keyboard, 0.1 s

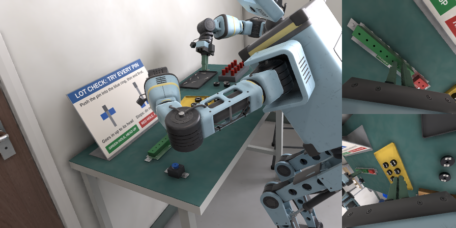R 99 437 1355, -17 86 -49, 48 51 72, 3. L -94 528 963, 1 100 -1, 7 1 100, 12. Base. Camera 575, -7 44 90, 99 16 0

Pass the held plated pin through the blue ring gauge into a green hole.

R> d1 r3 s7 k3 e6 l3 x3 L> d2 r15 w2 i1
